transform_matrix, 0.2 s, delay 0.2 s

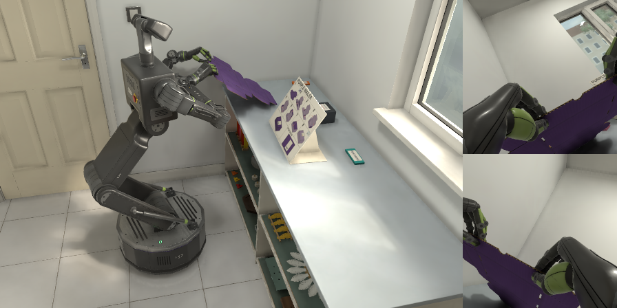R 445 165 1006, 84 27 -46, 48 2 88, 0, tips 16 41 124, 18 53 125, 4 51 124, -12 48 121, -28 51 109. L 503 329 1007, 67 -56 -49, -43 24 -87, 0, tips 17 -39 124, 23 -52 126, 4 -51 124, -12 -49 122, -28 -49 109. Base. Camera -526 -1722 1905, 41 71 -56, 87 -50 1
right matrix: -0.247 0.475 0.844 0.445 0.963 0.022 0.270 0.165 0.110 0.880 -0.463 1.006; gripper: 0.000; thumb: 0.016 0.041 0.124; index: 0.018 0.053 0.125; middle: 0.004 0.051 0.124; ring: -0.012 0.048 0.121; little: -0.028 0.051 0.109
left matrix: -0.606 -0.430 0.669 0.503 -0.791 0.242 -0.562 0.329 0.080 -0.870 -0.487 1.007; gripper: 0.000; thumb: 0.017 -0.039 0.124; index: 0.023 -0.052 0.126; middle: 0.004 -0.051 0.124; ring: -0.012 -0.049 0.122; little: -0.028 -0.049 0.109
base: 0.000 0.000 0.000

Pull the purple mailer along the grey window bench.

right matrix: -0.246 0.476 0.844 0.445 0.963 0.021 0.269 0.165 0.110 0.879 -0.464 1.005; gripper: 0.001; thumb: 0.015 0.065 0.113; index: 0.020 0.038 0.118; middle: 0.005 0.046 0.122; ring: -0.012 0.047 0.120; little: -0.027 0.051 0.109
left matrix: -0.606 -0.431 0.669 0.503 -0.791 0.241 -0.562 0.329 0.081 -0.870 -0.487 1.006; thumb: 0.018 -0.065 0.112; index: 0.019 -0.033 0.118; middle: 0.004 -0.048 0.123; ring: -0.011 -0.044 0.119; little: -0.027 -0.049 0.109
base: -0.109 -0.004 -0.001
